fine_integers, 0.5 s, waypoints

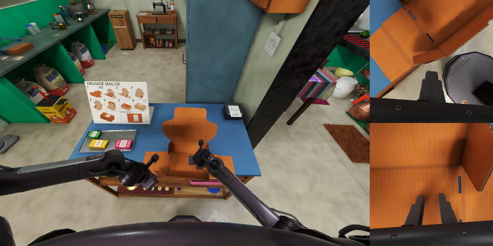R 462 -76 817, 31 0 -95, -1 -100 0, 25. L 349 151 903, 25 -18 -95, -73 -68 -7, 0. Base. Head 0 50. Camera 128 1 1578, 64 0 -77, 0 -100 0
46239,-7629,81723,30989,-99,5001,2494,34878,15108,90250,27834,-12296,4748,0,0,0,0,-15,8720

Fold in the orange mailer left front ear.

46246,-7683,81134,31007,-116,4955,2500,33378,15111,88750,29176,-6886,4942,24,5,-2,-9,-11,8718
